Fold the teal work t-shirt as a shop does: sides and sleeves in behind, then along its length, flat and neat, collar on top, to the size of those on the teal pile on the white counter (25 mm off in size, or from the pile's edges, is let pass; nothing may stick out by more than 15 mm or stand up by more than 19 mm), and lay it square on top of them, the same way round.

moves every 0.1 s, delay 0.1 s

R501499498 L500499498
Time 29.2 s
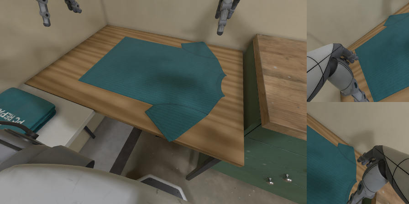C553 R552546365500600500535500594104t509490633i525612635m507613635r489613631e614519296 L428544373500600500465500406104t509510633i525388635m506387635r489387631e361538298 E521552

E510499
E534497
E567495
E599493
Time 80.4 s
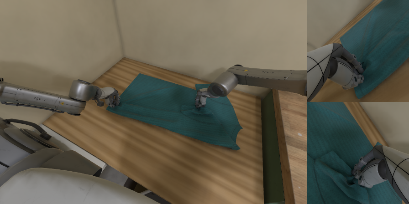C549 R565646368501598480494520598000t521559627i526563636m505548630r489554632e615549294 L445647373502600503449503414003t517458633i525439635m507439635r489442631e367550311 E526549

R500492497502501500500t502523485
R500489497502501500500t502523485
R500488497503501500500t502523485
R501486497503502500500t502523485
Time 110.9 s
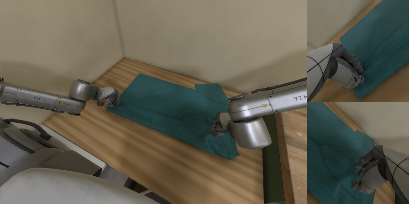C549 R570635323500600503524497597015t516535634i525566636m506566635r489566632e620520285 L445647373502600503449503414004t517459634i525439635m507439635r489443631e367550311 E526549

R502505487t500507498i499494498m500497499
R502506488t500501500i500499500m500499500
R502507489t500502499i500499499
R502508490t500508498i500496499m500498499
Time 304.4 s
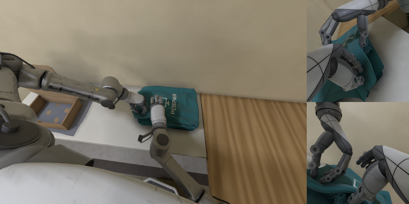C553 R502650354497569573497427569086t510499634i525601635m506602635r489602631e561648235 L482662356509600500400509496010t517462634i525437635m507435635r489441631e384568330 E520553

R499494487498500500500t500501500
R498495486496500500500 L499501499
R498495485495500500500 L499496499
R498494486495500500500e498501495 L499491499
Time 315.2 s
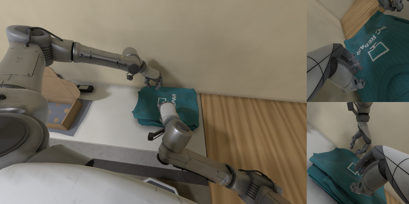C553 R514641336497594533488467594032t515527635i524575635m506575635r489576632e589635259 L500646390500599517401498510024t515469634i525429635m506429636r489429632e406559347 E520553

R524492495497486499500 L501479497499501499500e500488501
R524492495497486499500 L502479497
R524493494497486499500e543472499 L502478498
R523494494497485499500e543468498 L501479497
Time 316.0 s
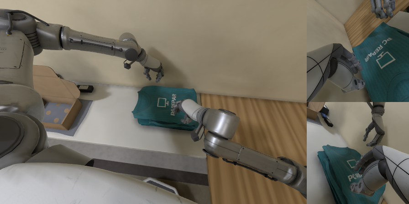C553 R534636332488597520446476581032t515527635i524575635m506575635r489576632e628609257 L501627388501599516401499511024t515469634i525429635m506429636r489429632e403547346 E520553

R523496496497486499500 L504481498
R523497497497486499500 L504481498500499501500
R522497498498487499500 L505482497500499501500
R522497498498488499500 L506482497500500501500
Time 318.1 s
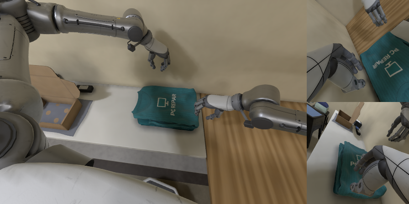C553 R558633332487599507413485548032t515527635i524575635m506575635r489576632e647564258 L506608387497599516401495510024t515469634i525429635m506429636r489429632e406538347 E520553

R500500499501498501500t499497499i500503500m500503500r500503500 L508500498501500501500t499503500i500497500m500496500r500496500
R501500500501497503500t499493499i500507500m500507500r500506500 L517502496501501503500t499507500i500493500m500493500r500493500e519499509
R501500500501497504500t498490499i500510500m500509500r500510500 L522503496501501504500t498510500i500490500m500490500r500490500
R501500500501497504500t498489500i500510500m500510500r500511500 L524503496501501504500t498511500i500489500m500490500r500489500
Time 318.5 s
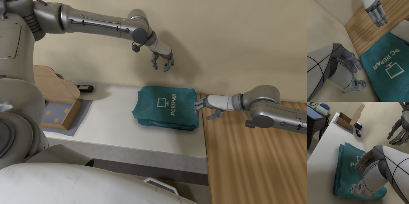C553 R558633332483598508412482545045t514520634i524582635m506581635r489582632e648563258 L512609387493598517401491511037t514476634i525423635m506423636r489422632e412538350 E520553

R502501500502496503500t498489500i500510500m500511500r500511500e499492505 L525505496501502505500t498511500i500489500m500489500r500489500
R501501501502496504500t498489500i500511500m500511500r500511500 L526505496502502505500t498511500i500489500m500489500r500489500
R501501501502496504500m500508500 L527506495502501505500t498511500i500489500m500489500r500489500
R501501501502496504500 L527508495502501505500i500492500m500492500
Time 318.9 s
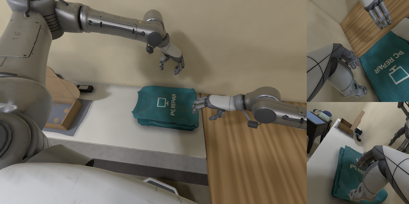C553 R559634333477597510411475539071t512507634i525595635m506595635r489595632e648561259 L523612385486597519402484513065t512489635i525408636m506409636r489408632e424539354 E520553

R502502501502495505500 L528509495502502506500
R501503501502495505500 L528510496501502506500t500502499e540502507
R501504502502495505500 L528512496501502506500
R501505503502495505500e496519501 L528513496502502506500
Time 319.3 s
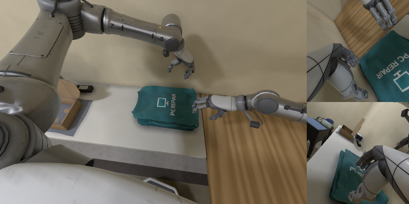C553 R559636334469595511411467531073t511506634i525596635m506596635r489596632e647566258 L535617384478595520405474515073t511494634i525404635m506404636r489404632e440540357 E520553

R501505503502494505500 L526515496502502506500
R501505503502494506500 L525516496502502506500
R500506503502494506500 L523517496502502506500
R500507504503495506500 L523517497502503507500
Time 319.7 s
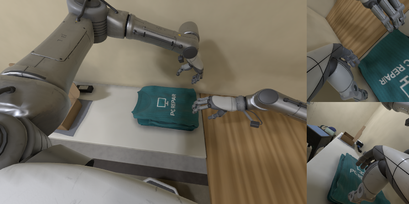C553 R559638336461592510412460524073t511506634i525596635m506596635r489596632e646573257 L545623383470593523408466517074t511494634i525404635m506404636r489404632e453543358 E520553

R500508504503495506500 L521518497502503507500
R501508504502494506500 L519519497502502506500
R501508504502494505500 L517520497502502506500
R500509504502495505500 L515520498502502507500
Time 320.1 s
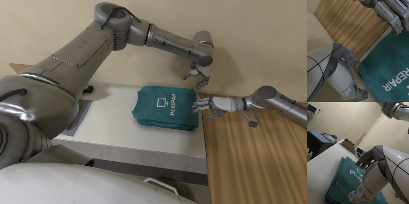C553 R560641338452587510414451514073t511506634i525596635m506596635r489596632e642583257 L554632383461588526412456519074t511494634i525404635m506404636r489404632e469548356 E520553

R500509504503495505500 L512520498502502507500
R500510504502495505500 L511519499502502505500e530513489
R499510504501496504500 L510520500502502503500
R498512505501497502500e489510511 L508520501
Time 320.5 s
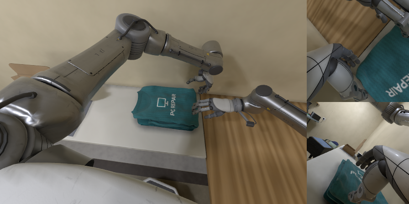C553 R560645340444583509418444506073t511506634i525596635m506596635r489596632e638591259 L559640383454584529418447521074t511494634i525404635m506404636r489404632e482553352 E520553

R497515505 L506522502
R496518505500500499500 L505523503
R496519504 L504522503501500498500
R497518502 L502521501
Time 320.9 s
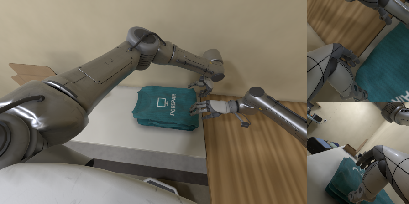C553 R559654342443582508418443505073t511506634i525596635m506596635r489596632e632597263 L563652384454584530418447521074t511494634i525404635m506404636r489404632e490563348 E520553

R497516501 L500519500500500500500
R499514500500500501500 L499518499500500502500
R499513499501500502500 L499516499500500502500
R499512499t500502500i500498500m500498500r500499500e492507504 L498514499500500502500t500497500i500501500m500502500r500501500
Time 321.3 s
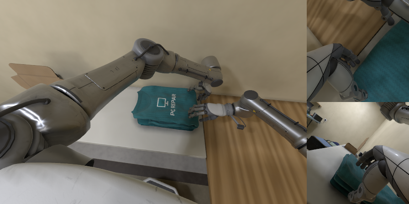C553 R559660343442581509419441504073t511506634i525596635m506596635r489596632e629602263 L563660385452583529419446521074t511494634i525404635m506404636r489404632e494570344 E520553

R497508499500500501500r500498500e493505505 L496509499500500502500t500496501m500501500r500504500
R494503500500500502500t501504500i500498500r500499500e493505505 L495504499t501490500i500505500m500503499r500506500
R494502500t501504500i500496500m500496500r500497500 L493502499500501500500t500497500i500502500m500503500r500501500
R494502500501500499500t500505500i500497500m500499500r500494500 L493502500500502499500t500497500i500505500m500505500r500503500
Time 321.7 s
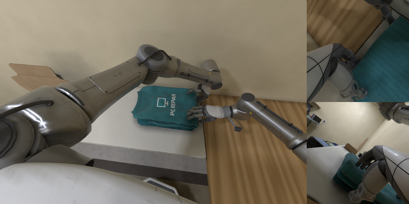C553 R557663343440580509420440504067t512510634i524593635m506593635r489595632e627604264 L562663385451582529420444521063t512487634i525408635m506407635r489409632e494572343 E520553

R495503500500499496500t501511500i500493500m500497500 L494502499500502496500t500499500i500505500m500505500r500503500
R497502499500499493500t500502500i500498500r500499500 L496501499499501492500t500496500i500502500m500501500r500505500
R498501499500500491500t500501500i500497500m500495500r500498500 L497501499499501490500t501488499i500505500m500502500r500504500e482500509
R497500499499500491500t500501500m500499500r500496500 L497501499500501491500t500499500i500502500m500503500r500502500
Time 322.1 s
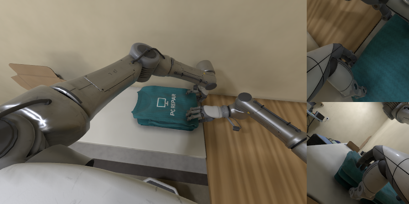C553 R556665343446584509416445503058t513515634i524588635m506591635r489590632e627603265 L561665385458586530416451523058t513485634i525411635m506411635r489412632e489572346 E520553

R498500500t500508500i500495500m500499500r500494500 L497500499500501494500t500495500i500505500r500503500
R499499500500500498500t501516498i500491499m500497499 Lt499503500i501500500r500500499
Rt500499500i500499500m500497500r500501499 Li500499500r500499500
Rt499496500 Lt500503500i500499500
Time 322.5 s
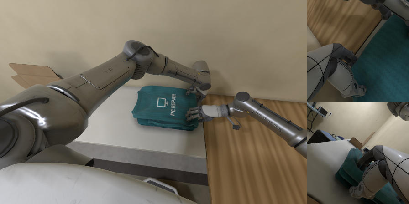C553 R557665343451587508413451504050t513519634i525584635m506587635r489585632e629600266 L561665385464588530413457524054t513484634i525414636m506414635r489414631e484571349 E520553

Ri500502501 Lr500499500
Ri501502500
Rt500501500i501500500r500499500 Lt500500501i500501500r500501500
R500500499500500501500t500502500i500499500r500497500 L499500499500500501500t500497500i500502500m500501500r500504500
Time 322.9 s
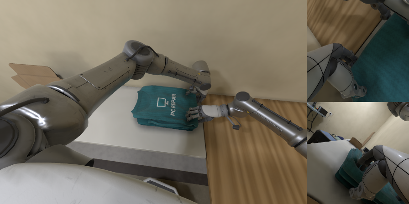C553 R556665343451587508413451504055t513515634i525586635m506587635r489587631e629600266 L561665385464588530413457524056t513486634i525413636m506414635r489413631e484571349 E520553

R501500499500500503500t501508499i500496500m500498500r500494500 L500500499500500502500t500499500i500501500m500501500r500502500
R502500499501500504500t500502500i500498500r500499500 L501499498500501503500t501497500i500502500m500503500r500502500
R502500499501500504500t500501500i500499500m500499500r500498500 L502499498499501503500t500494500i500503500m500502500r500504500
R502500499501499504500t500506500i500495500m500498500r500497500 L502499499499501503500t500499500i500501500m500501500r500501500
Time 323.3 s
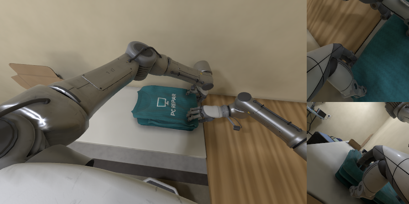C553 R557665343447584509416446503051t513519634i525585635m506586635r489584631e628602265 L562665385461587530415453525052t513485634i525416636m506416635r489417631e488572347 E520553

R502500499501499504500t501514498i499491499m500496499 L502499499500500503500t501497500i500502500m500502500r500501500
R501500499500500503500t500500501i500498500m500498500r500499500 L501499498500500503500t500495500i500503500m500501500r500502500
R500499499t500498500i500499500m501500500 L499499499t500499500i500501500r500501500
Rt499496500m500498500 Lt501496500m500501500r500499500
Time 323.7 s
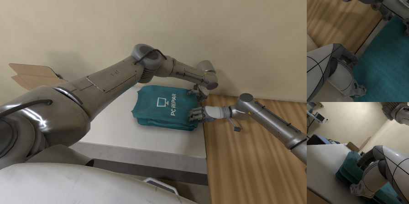C553 R558665343443581509418442503045t514522634i525582635m506584635r489581631e627604264 L562665385457585530417450526049t513484634i525419636m506418635r489419631e492573345 E520553

Rm500497500 Lt501492499i500504499m500502500r500502500
Rt500499500 Lt500498500i500501500m501500500r500502500
Lt500498500i500499500m500499500r500499500
Ri500499500 Lt500498500i500499500m500499500
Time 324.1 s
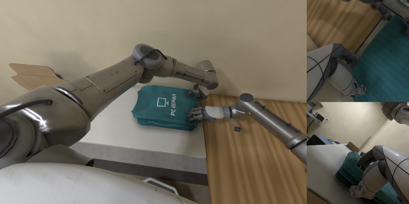C553 R558665343443582509418442503045t514520634i525582635m506582635r489582631e627604264 L563665385457585530417450526048t513482634i525418635m507418635r489420631e492573345 E520553

L498499499r500498500
hold
Ri500499500m500499500 Lt501497499
hold
Lt501497499
Rr500499500 L498499499500500499500t500498500r500501500
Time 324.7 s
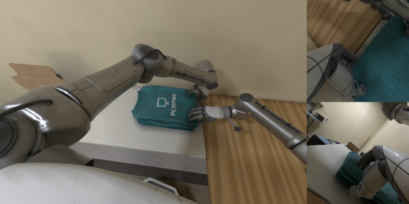C553 R558665343443582509418442503045t514520634i525581635m506582635r489582631e627604264 L562665385457585530417450526048t513482634i525418635m506418635r489418631e492573345 E520553

R499500500500500497500t500506500i500496500m500498500r500495500 L498499499500501496500t500493500i500503500m500502500r500505500
R498500500500500495500t500501500i500498500r500499500 L498499499500501494500t501487498i499507499m500503499
R498499500500500495500t500504500i500496500r500497500 L497500499500501495500t501480497i499510499m500505499r500504500
Rt500506499i500494499m500497499r500496500 L498500499499501497500t501483497m500504499r500503500
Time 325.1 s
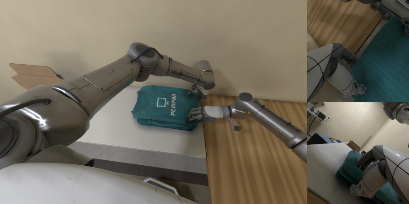C553 R558665343446584509416446502043t514522634i525581636m506581635r489579631e627603265 L562665385462587530415454526044t514479634i525419635m506420635r489422631e488572347 E520553

R501501499500500501500t500507499 L500501499499500500500t501480496i499512498m500505499
R503502499501499504500t500508499i499493499m500496500r500496500e495504503 L501502499499500502500t501484497i499511498m500503500r500503500
R503502498501499505500t500509499i499493499m500496500 L502502499499501503500t501480496i499513498m500503500
R503501499501499506500t500505499i500495499 L502502498499502504500t501484497i500511498r500502500
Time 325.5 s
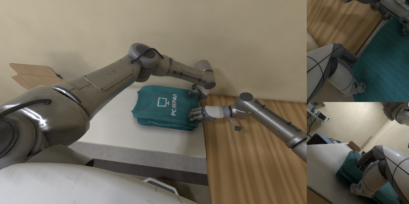C553 R559665343443582509418443501036t515527634i525579635m506579635r489575631e627603265 L563665385461587530416453528037t514476634i524422635m506425634r489426631e490573346 E520553

R503501499501499507500t500504499i500495499m500496499r499497500 L502501499499501505500t502480496i499512498m500503500r500502500
R502501499501500506500t500504499i500495499 L501501499499501504500t502480495i499512497r500502500
Rt500503500r500497500 L500501498t500500501i500501500m500496502r500499500
R500500499500500501500t500503500 Lm500496501r500496500
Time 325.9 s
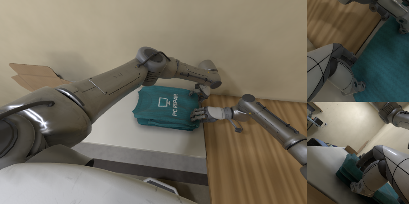C553 R560665343437577510423437500031t515529633i525577635m506577635r488574632e625606265 L564665385456585530420448529032t515474633i524424635m506428634r489428631e495574343 E520553

R499500499t500503500i500495500m500498500
Rt500503499m500497500r500498500
Rt500503499r500497500 Lr500499500
Rt499497501i500498500m500498500r500502500
Rt499496501r500503499 Lt500498500
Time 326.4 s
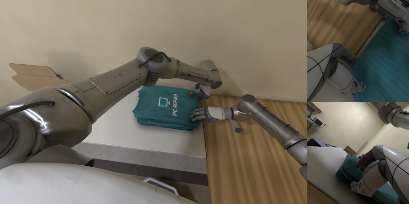C553 R560665343436576510423436500030t515529634i525576636m506576635r489573632e625606265 L564665385456585530420448529037t514477635i525424635m506424635r489423631e496574342 E520553

Rt499496501i500498500m500498500r500504499 Lt500497500
Rt500498500i500497500 L497501500500500500500
Rt500500499m500497500r499500500 Lt501497499
Rt500501500r500499500
